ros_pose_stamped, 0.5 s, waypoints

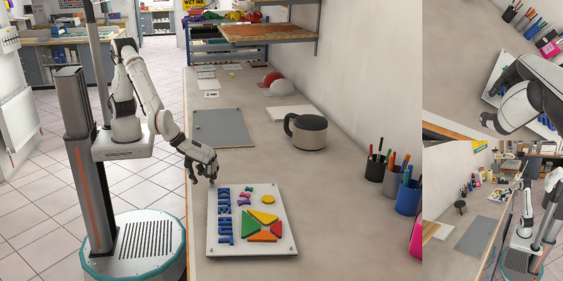R 421 -507 61, 2 -1 -100, 100 -9 2, 24, tips 21 34 177, 22 99 178, 9 60 101, -14 56 91, -30 56 83. Base. Camera 378 -1636 764, 6 90 -43, 100 -9 -4
pose: {position: {x: 0.4211, y: -0.5071, z: 0.0606}, orientation: {x: 0.739, y: 0.673, z: 0.005, w: 0.009}}
gripper: {position: 0.0239}
thumb: {thumb_x: 0.0213, thumb_y: 0.0340, thumb_z: 0.1766}
index: {index_x: 0.0219, index_y: 0.0986, index_z: 0.1776}
middle: {middle_x: 0.0089, middle_y: 0.0598, middle_z: 0.1010}
ring: {ring_x: -0.0140, ring_y: 0.0563, ring_z: 0.0907}
little: {little_x: -0.0305, little_y: 0.0558, little_z: 0.0829}
base: {forward: 0.0000, left: 0.0000, turn_left: 0.000}

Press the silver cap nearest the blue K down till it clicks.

pose: {position: {x: 0.4199, y: -0.5068, z: 0.0564}, orientation: {x: 0.739, y: 0.673, z: 0.003, w: 0.006}}
gripper: {position: 0.0248}
thumb: {thumb_x: 0.0215, thumb_y: 0.0341, thumb_z: 0.1767}
index: {index_x: 0.0218, index_y: 0.0990, index_z: 0.1777}
middle: {middle_x: 0.0090, middle_y: 0.0614, middle_z: 0.1050}
ring: {ring_x: -0.0141, ring_y: 0.0571, ring_z: 0.0935}
little: {little_x: -0.0303, little_y: 0.0559, little_z: 0.0842}
